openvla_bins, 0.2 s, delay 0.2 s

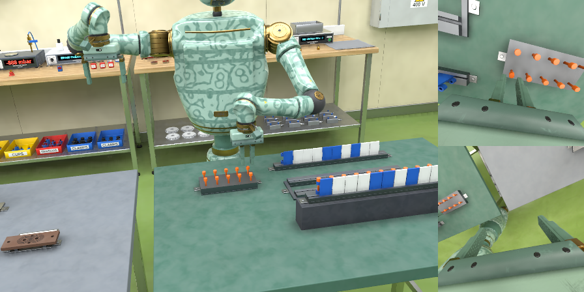R -386 -227 1422, 6 91 41, -100 3 8, 110. L 102 54 1498, 5 92 40, -99 11 -11, 22. Camera 1590, -6 -91 -41

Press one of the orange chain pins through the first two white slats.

128 128 128 128 128 128 255 128 129 129 128 128 128 0
